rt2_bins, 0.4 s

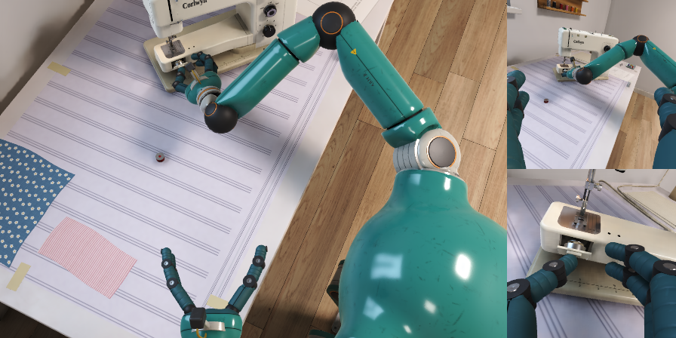R 702 -307 73, 69 -63 -36, -55 -78 31, 28, tips 0 -23 145, 12 22 146, -12 22 147. L 382 170 317, 42 -90 -7, -89 -43 15, 126, tips 0 75 145, 12 -74 147, -12 -74 147. Camera 225 391 1128, 18 -43 -89, -91 -42 2

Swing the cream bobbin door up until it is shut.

0 133 123 135 128 128 128 199 128 128 128 128 128 128 128 128 128 128 128 128 128 128 128 0 128 128 128 128 128 128 128 128 128
